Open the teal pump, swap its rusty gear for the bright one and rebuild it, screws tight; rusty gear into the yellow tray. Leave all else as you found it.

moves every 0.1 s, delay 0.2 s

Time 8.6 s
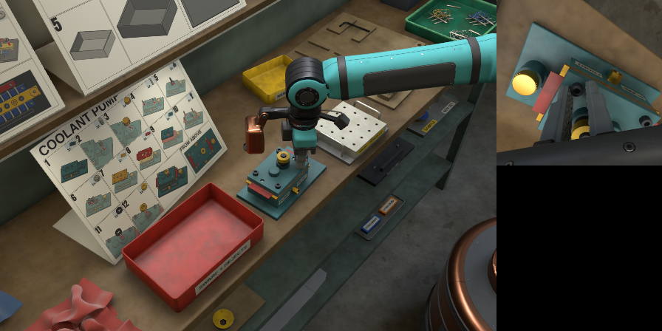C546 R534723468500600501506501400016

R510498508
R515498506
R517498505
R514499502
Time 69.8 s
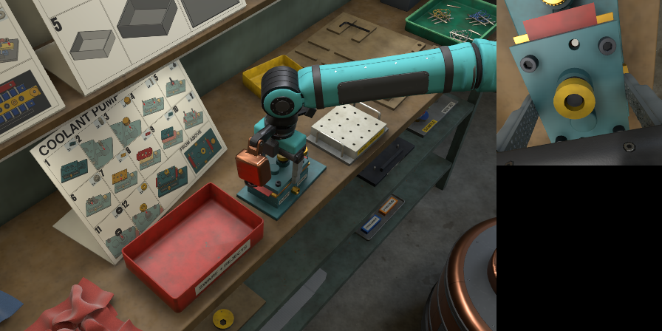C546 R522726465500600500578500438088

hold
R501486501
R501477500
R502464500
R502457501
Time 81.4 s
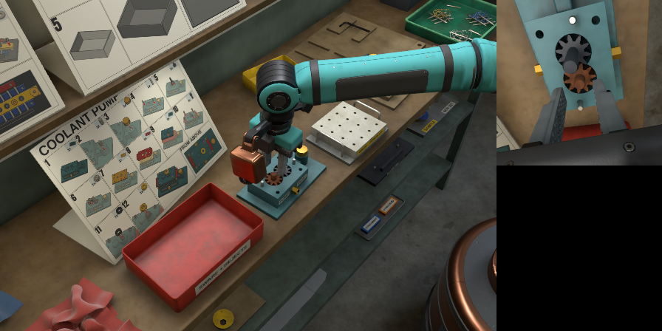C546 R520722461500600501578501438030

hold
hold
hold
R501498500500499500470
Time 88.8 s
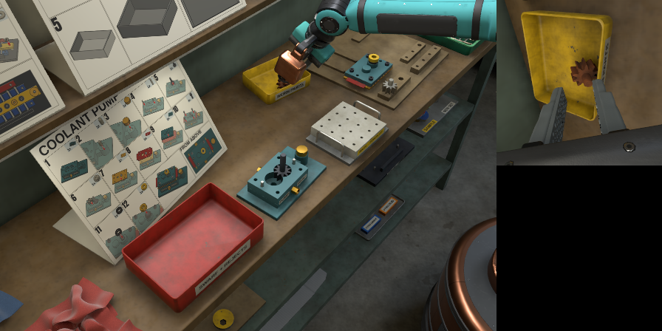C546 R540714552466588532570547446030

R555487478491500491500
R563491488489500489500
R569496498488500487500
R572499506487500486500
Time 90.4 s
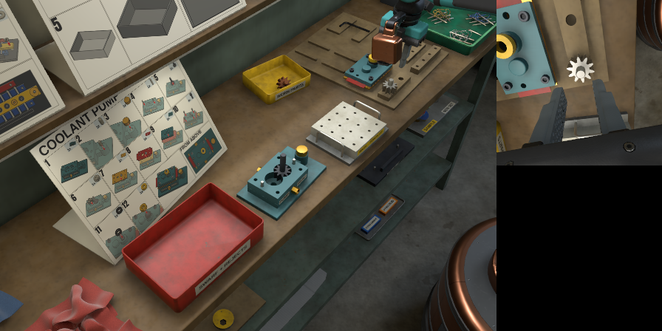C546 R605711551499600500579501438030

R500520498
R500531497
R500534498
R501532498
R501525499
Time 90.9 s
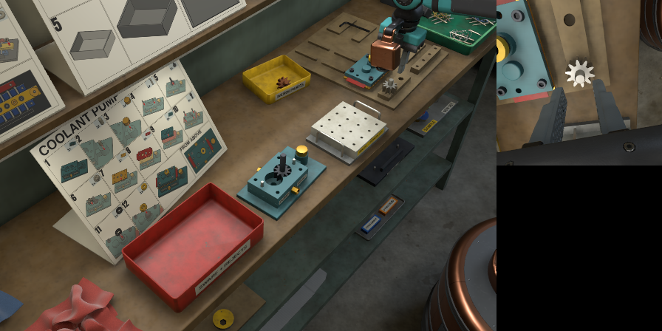C546 R605719550500600500579500438030

R501514499
R501506499
hold
hold
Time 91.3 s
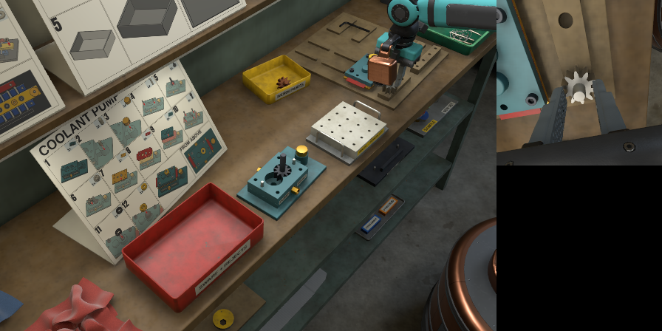C546 R605727550500600500579500438030

R500499500500500500470
hold
hold
hold
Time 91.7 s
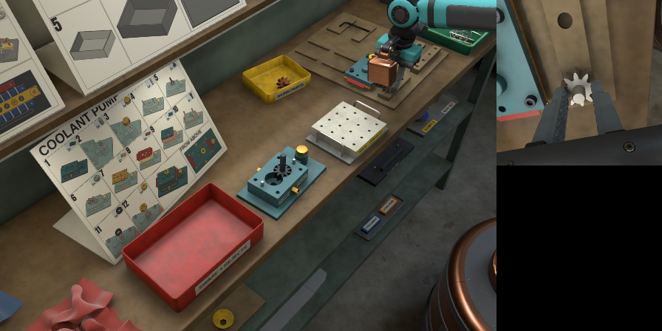C546 R605727550500600500579500438013

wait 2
R501488499
R501476499
R499462497
R496456494
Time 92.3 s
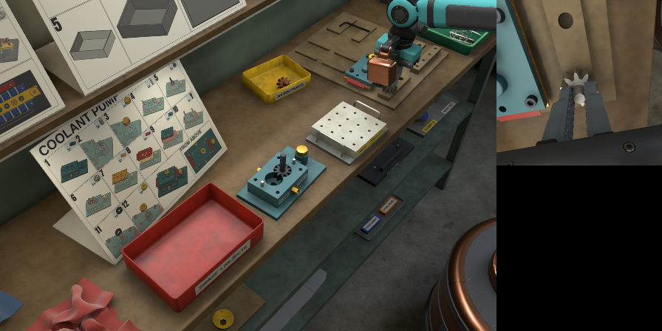C546 R604726550500600500579500438013

R488457486
R479463477
R467473464500502500500
R459481455500504500500
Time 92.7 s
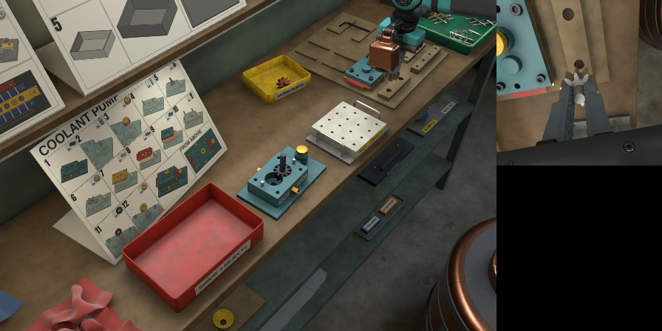C546 R602711548500600500578501438013

R453488449500506500500
R452492447499506500500
R451494446499507500500
R451495446499508501500
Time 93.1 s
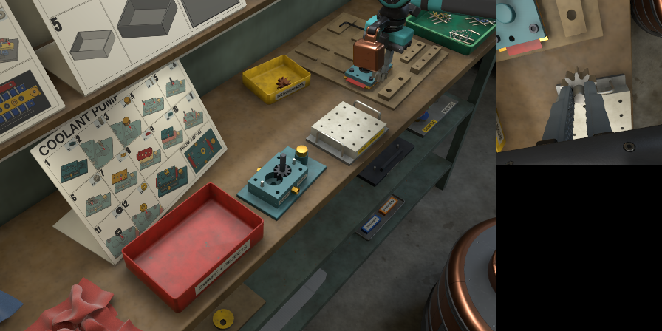C546 R587705532500600501575500434013

R450496445500508501500
R450495445500508501500
R450496446499508500500
R450495446499508500500
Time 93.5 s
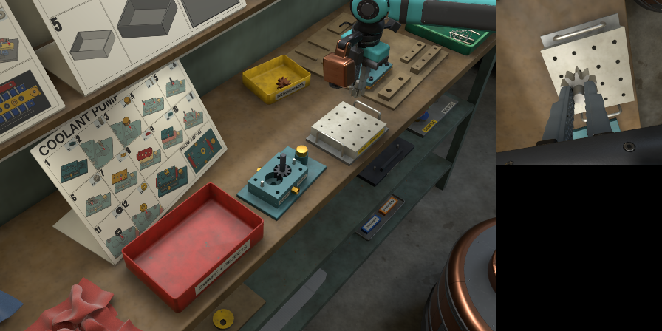C546 R569704513500600501569500427013

R450496446499508501500
R451495446500507501500
R451495446500505501500
R451495447499503500500
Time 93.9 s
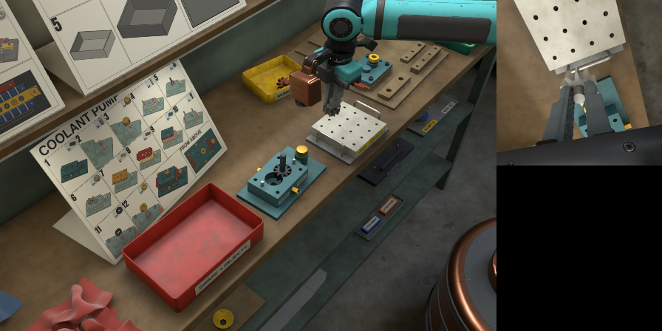C546 R551702494501600500561500421013

R451496447499502500500
R452496449
R457499454
R465504461
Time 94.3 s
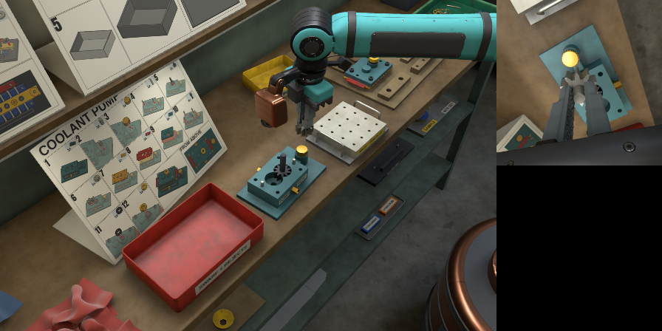C546 R533701475501600500558500418013

R477512474
R487520485
R495531494
R499538498
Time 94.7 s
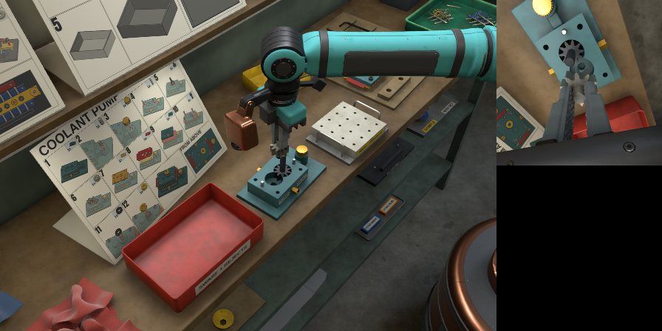C546 R521704462501600500558500418013

R501536500
R501528501
R501515501
hold
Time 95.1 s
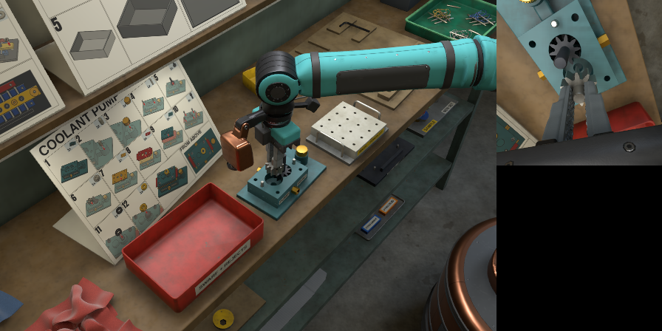C546 R520717461501600500558500418013

R502500500
R502498500
hold
hold
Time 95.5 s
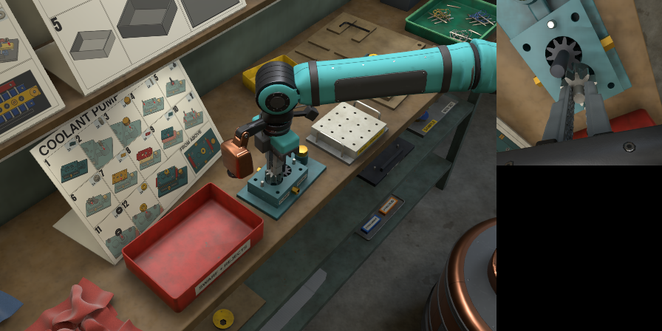C546 R520720461500600500558500418013

hold
R502498501
R502498502
hold
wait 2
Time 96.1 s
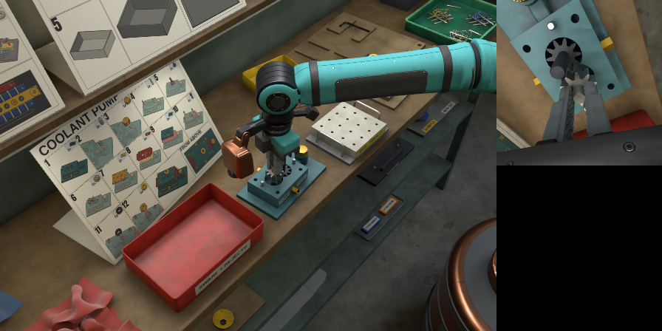C546 R520720461500600500558500418013

hold
R501499500500498501500
R500500500500497501500
R500502500
R500503501
R501504501
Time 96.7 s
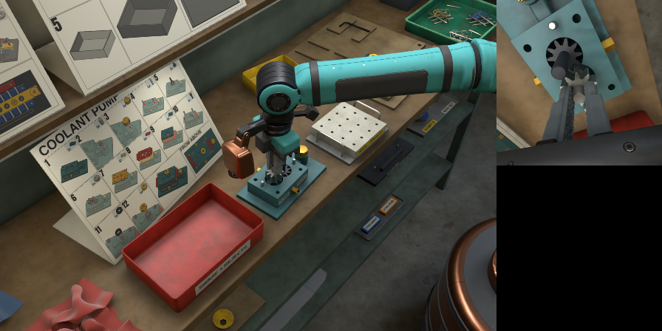C546 R520721461500600500560500420013

R501504501
R502505500
R501505500
R502505500
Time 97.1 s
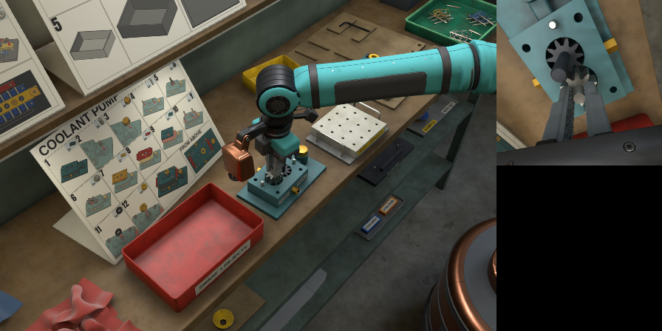C546 R520723461500600500560500420013

R501505501
R502505501
R501505501
R501504500
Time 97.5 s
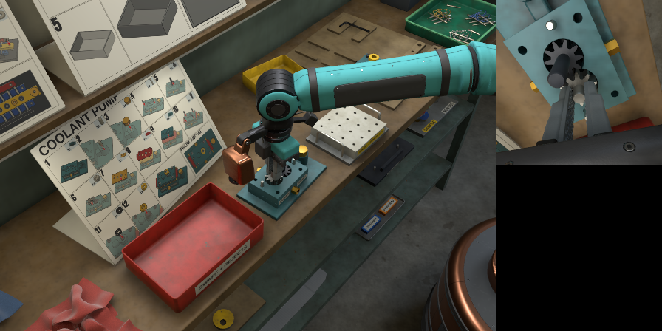C546 R520725461500600500560500420013

R501504500
hold
R501498500
hold
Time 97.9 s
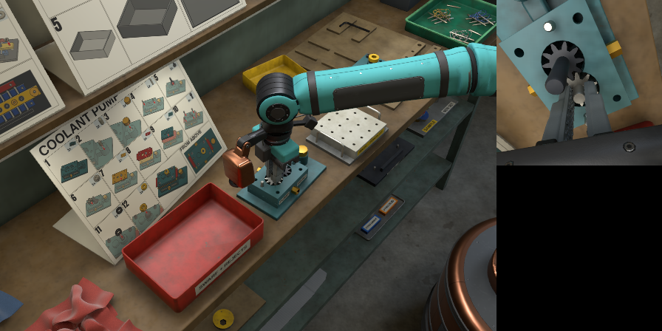C546 R520727461500600500560500420013

hold
hold
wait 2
R501498501500500500515
R501498501500499500513
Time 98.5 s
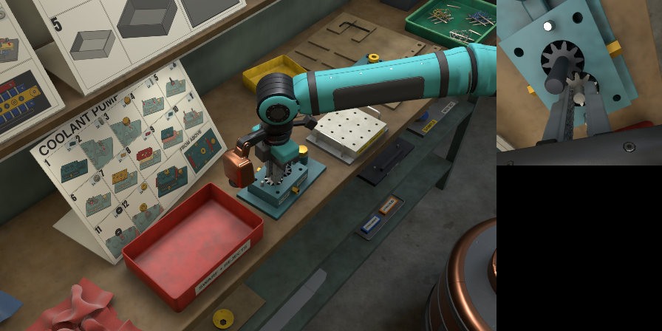C546 R520727461500600500560500420013

hold
hold
R502497500
R502488500
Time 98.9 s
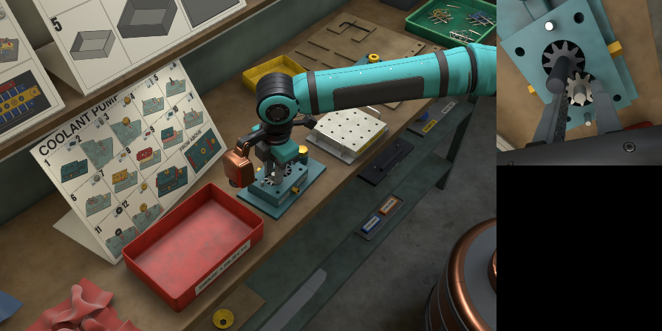C546 R520727461500600500560500420026

R502477500
R501466500
R502461502
R505464507
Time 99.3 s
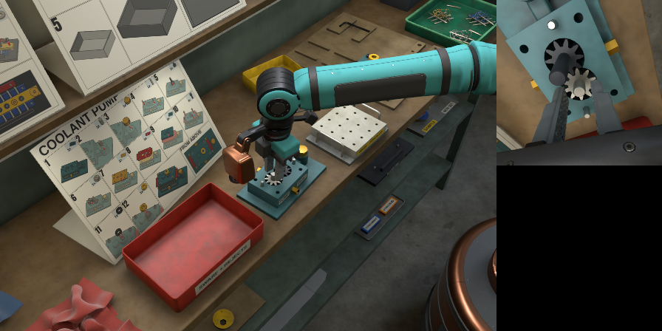C546 R520721461500600500560500420026

R511472516
R520482529
R528490542
R535496553
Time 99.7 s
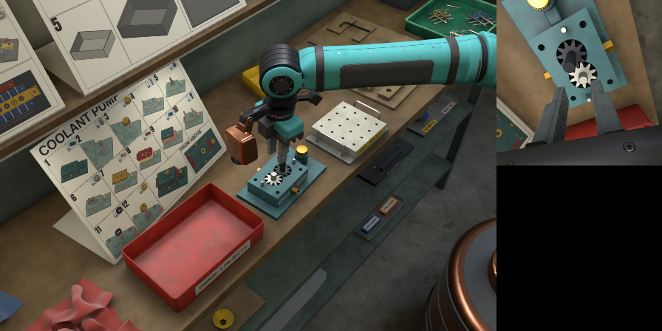C546 R523710466500600500561500420026

R539499558500498500500
R541500560500497500500
R541501561500496500500
R542501561501496500500
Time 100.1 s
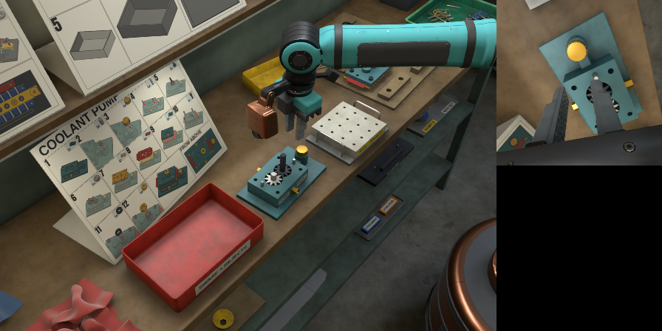C546 R536710485500600500562500421026

R541502562501495500500
R541501562501495500500
R541501562501495499540
R541501562501495499540
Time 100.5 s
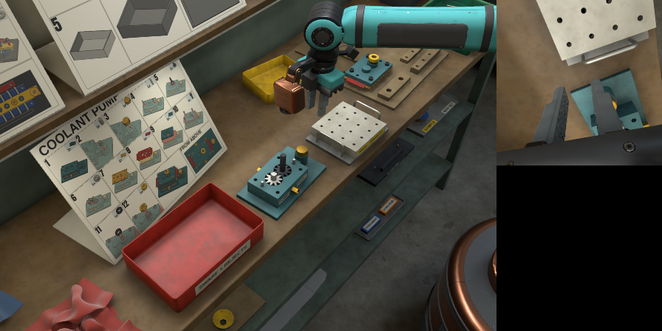C546 R550711507499600500566500425026

R541501562501495499540
R542501562500495500540
R541502561500495500536
R541502561501495500500
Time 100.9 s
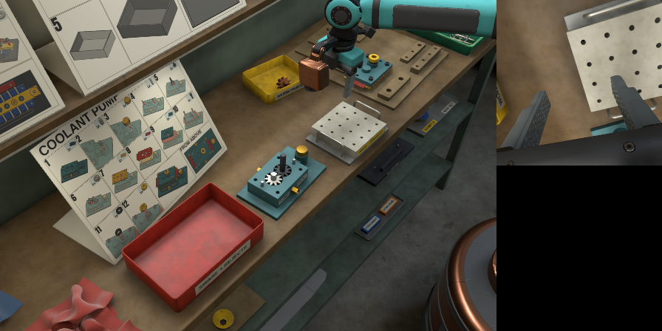C546 R565712529500600500571500429089

R541502561501495499500
R541501562501495499500
R540501561501496499500
R537503557501497500500
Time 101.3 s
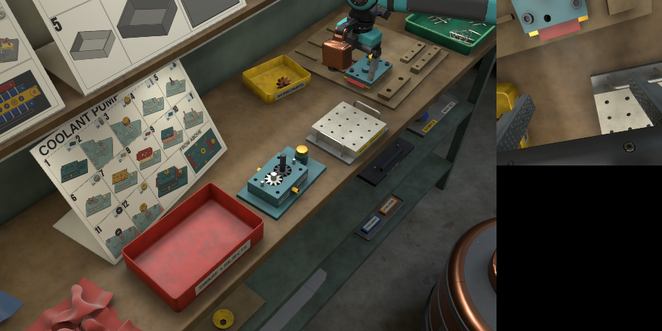C546 R579713551500600499575500434103

R533504550
R525507538
R518509526
R510507513
